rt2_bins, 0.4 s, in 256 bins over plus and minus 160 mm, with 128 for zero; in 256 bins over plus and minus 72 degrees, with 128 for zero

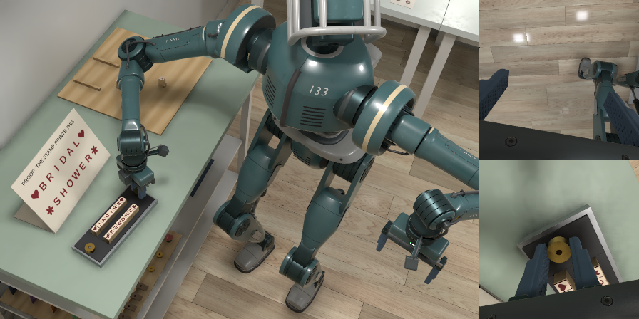R 425 -274 48, 0 0 -100, 15 99 0, 25. L 296 433 302, 0 0 -100, 0 -100 0, 110. Base. Camera 1044 499 1456, -50 -35 -79, -63 78 5

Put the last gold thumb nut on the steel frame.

0 128 128 123 128 128 128 228 128 128 128 128 128 128 0 128 128 128
